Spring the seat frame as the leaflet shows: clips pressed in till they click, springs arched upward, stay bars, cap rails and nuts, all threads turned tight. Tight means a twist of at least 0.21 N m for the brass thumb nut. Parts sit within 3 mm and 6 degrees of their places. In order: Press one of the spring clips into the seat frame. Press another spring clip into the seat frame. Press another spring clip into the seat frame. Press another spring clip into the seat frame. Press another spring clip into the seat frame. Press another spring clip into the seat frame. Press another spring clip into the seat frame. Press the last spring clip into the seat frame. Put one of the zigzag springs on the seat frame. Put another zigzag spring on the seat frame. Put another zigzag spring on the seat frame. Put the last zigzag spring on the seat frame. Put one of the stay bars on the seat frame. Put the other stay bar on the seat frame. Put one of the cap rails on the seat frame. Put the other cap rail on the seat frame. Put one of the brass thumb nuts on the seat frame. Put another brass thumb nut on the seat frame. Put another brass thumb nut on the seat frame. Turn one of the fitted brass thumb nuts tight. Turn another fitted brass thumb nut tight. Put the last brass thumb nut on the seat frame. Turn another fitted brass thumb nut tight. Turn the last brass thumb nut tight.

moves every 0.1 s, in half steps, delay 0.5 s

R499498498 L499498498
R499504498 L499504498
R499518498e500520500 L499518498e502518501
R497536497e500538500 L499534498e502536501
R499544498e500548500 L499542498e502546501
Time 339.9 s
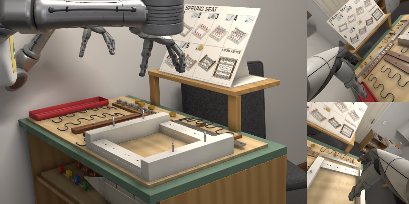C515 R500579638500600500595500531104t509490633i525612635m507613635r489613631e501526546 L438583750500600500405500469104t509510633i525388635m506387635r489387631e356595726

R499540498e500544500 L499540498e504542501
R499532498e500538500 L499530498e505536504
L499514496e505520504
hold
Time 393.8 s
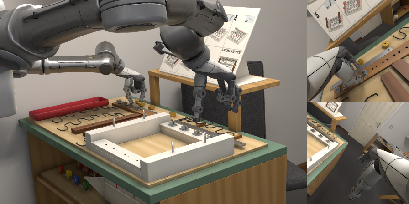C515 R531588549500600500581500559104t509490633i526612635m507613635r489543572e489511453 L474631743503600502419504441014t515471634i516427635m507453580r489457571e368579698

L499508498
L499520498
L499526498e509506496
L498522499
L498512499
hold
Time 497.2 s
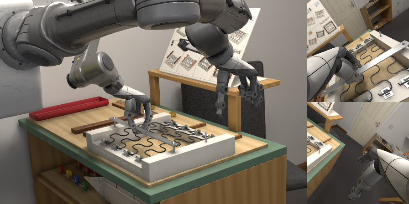C515 R545588556500600500582500558104t509490633i526612635m507613635r489543572e502512461 L481621625504600494418500443015t516465634i525433636m507434636r489454560e439532690

L496512501t500481493e504510495
Lt500481494e503498497
Lt499481494
Lt499481494
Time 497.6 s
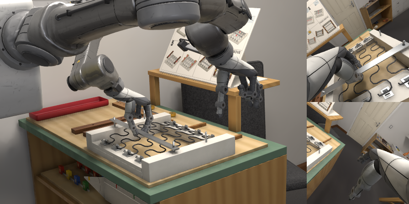C515 R545588556500600500582500558104t509490633i526612635m507613635r489543572e502512461 L482625625504600494418500443015t516465634i525433636m507434636r489454560e439535689

L498498501t499485496i499507498m500507497
Lt500495499i500502499m500503499
Lt500500499i500499500m500499500
Lt500500499
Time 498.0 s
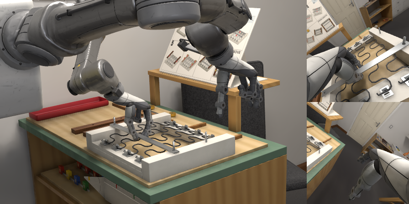C515 R545588556500600500582500558104t509490633i526612635m507613635r489543572e502512461 L481627625504600494418500443015t516465634i525433636m507434636r489454560e440536689

Lt500500499i500499500m500499500
Lt500501500i500499500m500499500
Lt500502500i500497500m500497500
Lt499506500i500494500m500494500r500501503
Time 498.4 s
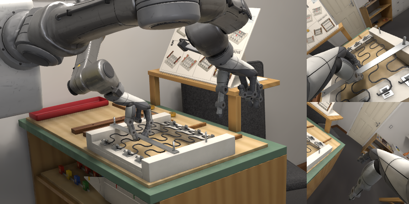C515 R545588556500600500582500558104t509490633i526612635m507613635r489543572e502512461 L481627625504600494418500443017t516466635i526433636m507433636r489454560e439536689

Lt499505500i500496500m500495500r500502506
Lm500497499r500502508
Lm500500499r500502507
Lr500501505
L496496499t500501500i500499500m500499500
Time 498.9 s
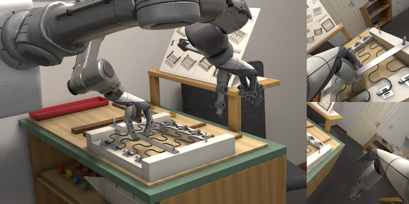C515 R545588556500600500582500558104t509490633i526612635m507613635r489543572e502512461 L481627625504600494418500443022t516468634i526430636m507430636r489454560e439535689

L498476499t499504500i500496500m500496500r500500502
L496454507t499507500i500492500m500492500
L492440535502496501500t498510500i500490500m500490500
L488440565502492501500t498511500i500489500m500489500e453438541
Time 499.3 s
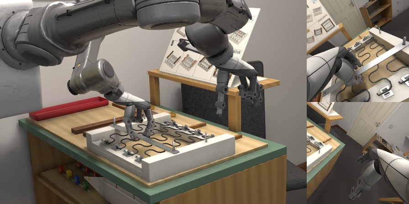C515 R545588556500600500582500558104t509490633i526612635m507613635r489543572e502512461 L481627625504600494418500443029t515472634i526427636m507426635r489457569e439535689

L485458591502490499500t498511499i500489499m500489500e435448552
L481478605502490499500t498511499i500489499m500489500e424464556
L479494611502490499500t499509500i500491500m500491500
L481502611502492499500
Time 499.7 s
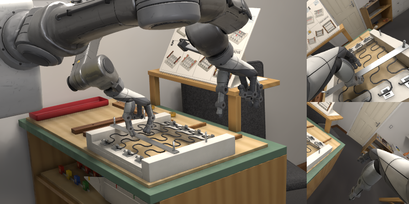C515 R545588556500600500582500558104t509490633i526612635m507613635r489543572e502512461 L481620626504600494418500442040t514477634i526421636m507421635r489457571e437529692

L481510611504492501500e419494544
L481510611504492499500e421490538
L482510609502490499500e425492531
L482510609502490499500e428496526
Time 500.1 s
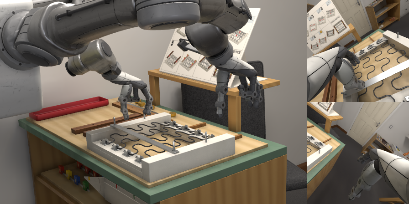C515 R545588556500600500582500558104t509490633i526612635m507613635r489543572e502512461 L478613645505600496423502437067t512490634i526407635m507407635r489457571e421521704

L481512611504490499500e434500521
L481512611504490499500e436496520
L482510609502490499500e442496515
L482510609502490499500e447500512
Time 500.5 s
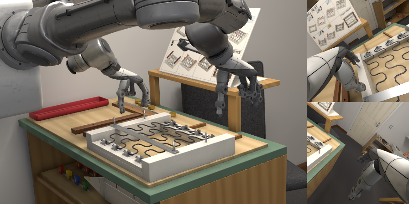C515 R545588556500600500582500558104t509490633i526612635m507613635r489543572e502512461 L475615669506600499426503432075t511494634i526403636m507404635r489457571e403519712

L480512609502490499500e452504509
L482510609504490499500e463504506
L482510609504490499500e467504505
L482510609504490499500e476506504
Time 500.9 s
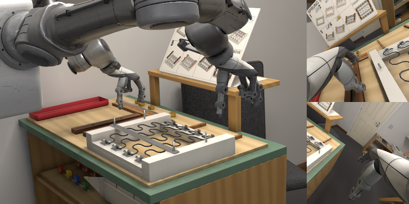C515 R545588556500600500582500558104t509490633i526612635m507613635r489543572e502512461 L472618692506600501431505427075t511494634i526404636m507403635r489457571e389518716

L482512609504490499500e478510504
L482510609503490497500e487512503
L482510607503490497500
L482510607504490499500
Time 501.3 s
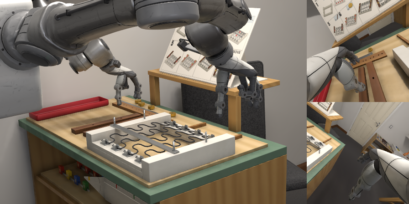C515 R545588556500600500582500558104t509490633i526612635m507613635r489543572e502512461 L468620716506600503437506423075t511494634i526404636m507403635r489457571e380519718

L482508609504490499500
L482508609504490499500e512520501
L482512609504490499500e516522500
L484510608505492497500e525526501
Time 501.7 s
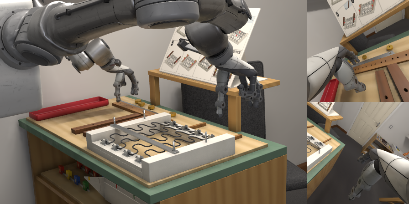C515 R545588556500600500582500558104t509490633i526612635m507613635r489543572e502512461 L465623739506600505442508419075t511494634i526404636m507403635r489457571e376520719

L484510608503492497500e520540502
L482512607502492499500e521548500
L483516605504492499500
L483518603506490500500
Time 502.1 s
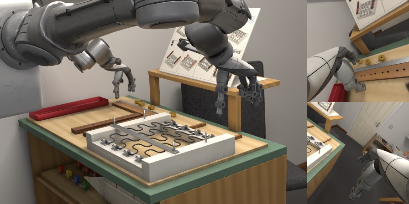C515 R545588556500600500582500558104t509490633i526612635m507613635r489543572e502512461 L461626762506600508448510415075t511494634i526404636m507403635r489457571e377524719

L489518584504490499500e548560491
L492518558504490499500
L496512528
hold
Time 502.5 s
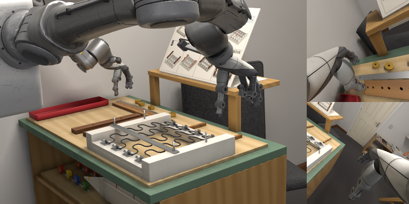C515 R545588556500600500582500558104t509490633i526612635m507613635r489543572e502512461 L458629786506599509453511412075t511494634i526404636m507403635r489457571e381532719

hold
hold
hold
L499500498
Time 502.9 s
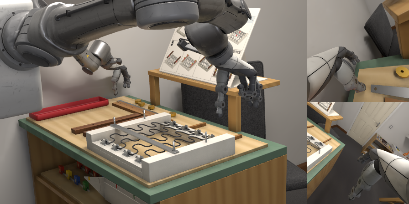C515 R545588556500600500582500558104t509490633i526612635m507613635r489543572e502512461 L455633802506599511459513410075t511494634i526404636m507403635r489457571e389541717

L497508497
L497520495
L498524491
L501520488502498499500
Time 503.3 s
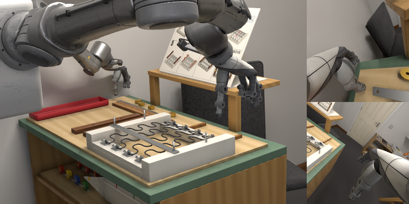C515 R545588556500600500582500558104t509490633i526612635m507613635r489543572e502512461 L456633802506599512459514410075t511494634i526404636m507403635r489457571e389542717

L504510487
L506504485
L512498479
L517498469
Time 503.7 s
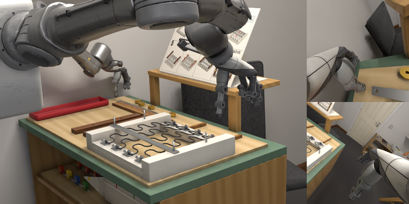C515 R545588556500600500582500558104t509490633i526612635m507613635r489543572e502512461 L456636802506599512459513410075t511494634i526404636m507403635r489457571e389545717

L523498463
L525498461t500502500
L528498460498500499500t500503499e516490496
L528500460t499504499
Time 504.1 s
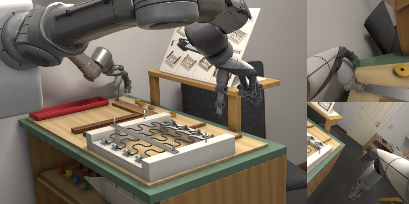C515 R545588556500600500582500558104t509490633i526612635m507613635r489543572e502512461 L457638800506599514460515409074t511494634i526404636m507403635r489457571e388546717

L526500459
L523500461t499504500
L525498461
L525498461
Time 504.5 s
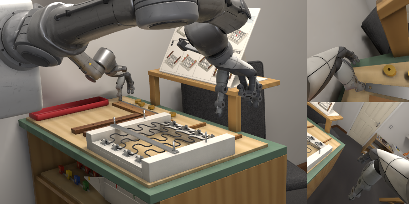C515 R545588556500600500582500558104t509490633i526612635m507613635r489543572e502512461 L461638793506599514460515410073t512492634i526404636m507403635r489457571e388544717

L525498463t499503500
L524500465
L518500472e516496494
L509498482
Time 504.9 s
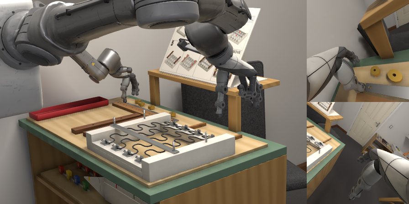C515 R545588556500600500582500558104t509490633i526612635m507613635r489543572e502512461 L467638786506599513460514410074t511494634i526404636m507403635r489457571e389543717

L502494494
L495488503
L492476506t500501500
L495466505t500498500
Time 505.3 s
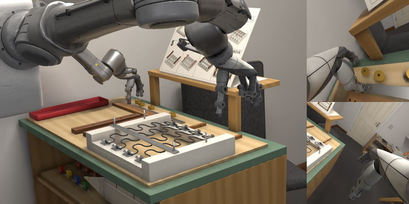C515 R545588556500600500582500558104t509490633i526612635m507613635r489543572e502512461 L472638779506599513460514410075t511495634i526404636m507403635r489457571e391542717

L496470501
L496484499
hold
hold
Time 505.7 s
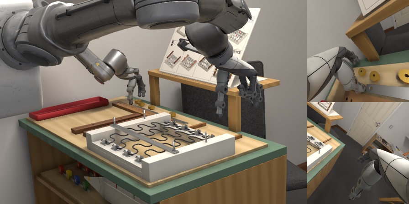C515 R545588556500600500582500558104t509490633i526612635m507613635r489543572e502512461 L472637778506599513460514410077t511497634i526404636m507403635r489457571e391540717

hold
Li500499500m500501500
Lt499503500i497495500m499512498
Lt498509500i494490500m498537480
